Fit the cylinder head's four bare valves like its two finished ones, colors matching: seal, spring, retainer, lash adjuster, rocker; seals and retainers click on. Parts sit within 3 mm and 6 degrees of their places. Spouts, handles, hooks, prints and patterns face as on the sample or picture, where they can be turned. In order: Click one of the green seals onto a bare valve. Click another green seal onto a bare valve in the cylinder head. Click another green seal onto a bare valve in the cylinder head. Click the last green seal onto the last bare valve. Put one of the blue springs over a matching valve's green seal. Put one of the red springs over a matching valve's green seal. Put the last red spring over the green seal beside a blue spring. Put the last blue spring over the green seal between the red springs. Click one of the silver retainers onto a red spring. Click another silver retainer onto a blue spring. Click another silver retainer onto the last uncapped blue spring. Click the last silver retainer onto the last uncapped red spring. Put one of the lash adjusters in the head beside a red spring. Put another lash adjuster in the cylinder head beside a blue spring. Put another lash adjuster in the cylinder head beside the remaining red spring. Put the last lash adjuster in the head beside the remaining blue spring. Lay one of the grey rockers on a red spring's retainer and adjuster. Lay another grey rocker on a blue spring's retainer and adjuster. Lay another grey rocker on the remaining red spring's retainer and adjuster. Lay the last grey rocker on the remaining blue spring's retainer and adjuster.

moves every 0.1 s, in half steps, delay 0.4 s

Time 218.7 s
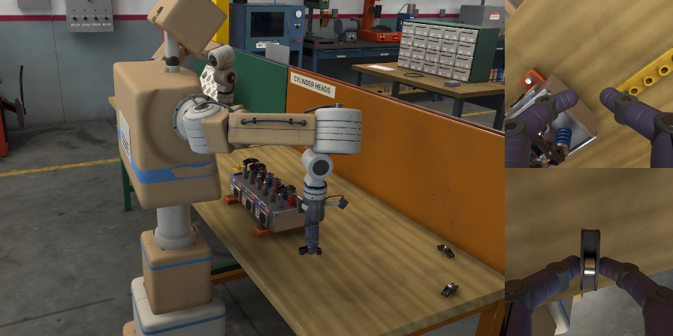C522 R546664516500600500513500401010t500487646i500514646e548571468 L474642666500600500516500599018t500518646i500483646e430556691

B496469576
B496470574
B496472567
B496475560
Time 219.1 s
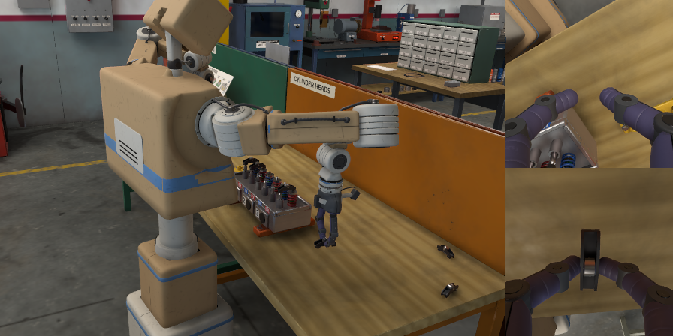C522 R557664527500600500535500406010t500487646i500514646e570571481 L453642657500600500494500600018t500518646i500483646e404556671

R498496498 B496479551
B497484541
B498488530
B499493517
